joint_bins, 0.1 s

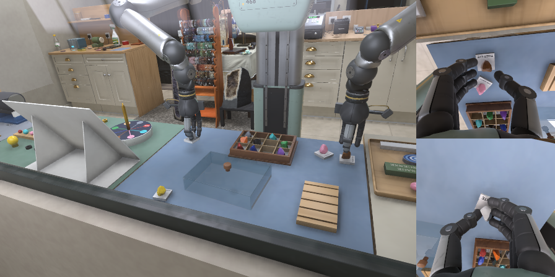R joints 75 48 -112 118 -65 -24 -36, 371 -225 866, 0 -1 -100, -98 -22 0, 15, tips 0 -15 144, 23 13 145, 0 18 147, -23 13 145. L joints 79 66 -124 126 -54 -27 -47, 307 305 863, 0 -1 -100, 99 -17 0, 32, tips 0 25 145, 23 -23 147, 0 -24 147, -23 -23 146. Torso joints 857. Base. Camera 1168 245 1310, -80 -40 -45, -41 91 -9

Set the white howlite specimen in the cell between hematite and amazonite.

129 118 129 132 121 127 160 1 128 128 128 128 128 128 128 128 128 128 128 128 128 128 128 127 128 128 128 66 128 128 128 128 128 128 128 128 128 128 128 128 129 128 128 128
